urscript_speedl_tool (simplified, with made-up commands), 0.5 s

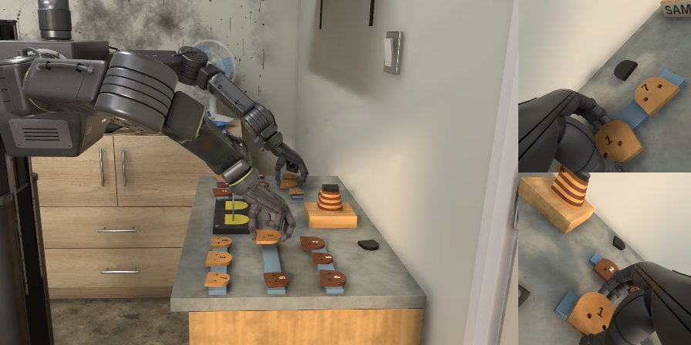R 29 393 931, 0 100 0, 100 0 1, 46, tips 13 7 105, 20 66 105, 5 66 105, -8 34 51, -18 33 46. L 96 406 1349, 0 100 0, -100 0 3, 46, tips 13 -8 105, 20 -66 105, 5 -67 105, -8 -33 50, -18 -33 45. Base. Camera 423, 0 27 96, 100 -2 0

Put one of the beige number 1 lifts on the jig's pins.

right: speedl(in_tool([0.164, -0.095, -0.114, -0.01, 0.01, -0.02]), a=5)
right: rq_move(155)
right: set_thumb([0.000, 0.000, 0.000])
right: set_index([0.000, 0.000, 0.000])
right: set_middle([0.000, 0.000, 0.000])
right: set_ring([0.000, 0.001, -0.003])
right: set_little([-0.001, 0.002, -0.002])
left: speedl(in_tool([0.000, 0.000, 0.000, 0.00, 0.00, 0.00]), a=5)
left: rq_move(155)
left: set_thumb([0.000, 0.000, 0.000])
left: set_index([0.000, 0.000, 0.000])
left: set_middle([0.000, 0.000, 0.000])
left: set_ring([0.000, -0.001, -0.002])
left: set_little([-0.001, -0.002, -0.003])
set_base([0.000, 0.000, 0.000])
